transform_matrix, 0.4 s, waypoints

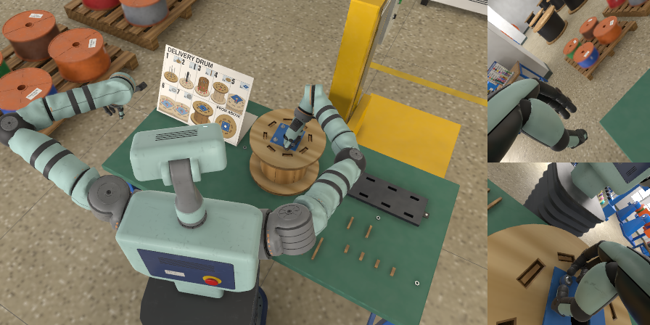R 477 -211 192, 0 1 -100, -80 60 1, 8, tips 15 24 91, 15 54 92, 6 36 61. L 398 376 348, 0 0 -100, -41 -91 0, 27, tips 13 -20 104, 18 -59 105, 3 -59 105. Base. Camera -375 -200 1289, 56 11 -82, 17 -99 -1
right matrix: -0.597 -0.802 -0.004 0.477 -0.802 0.597 0.009 -0.211 -0.005 0.008 -1.000 0.192; gripper: 0.008; thumb: 0.015 0.024 0.091; index: 0.015 0.054 0.092; middle: 0.006 0.036 0.061
left matrix: 0.913 -0.409 0.003 0.398 -0.409 -0.913 0.000 0.376 0.003 -0.001 -1.000 0.348; gripper: 0.027; thumb: 0.013 -0.020 0.104; index: 0.018 -0.059 0.105; middle: 0.003 -0.059 0.105
base: 0.000 0.000 0.000

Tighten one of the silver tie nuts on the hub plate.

right matrix: 0.282 -0.959 -0.007 0.476 -0.959 -0.282 -0.004 -0.211 0.002 0.008 -1.000 0.193; gripper: 0.009; thumb: 0.015 0.024 0.090; index: 0.015 0.055 0.092
left matrix: 0.914 -0.406 -0.001 0.398 -0.405 -0.914 -0.014 0.376 0.005 0.013 -1.000 0.348; thumb: 0.013 -0.021 0.104
base: 0.000 0.000 0.001
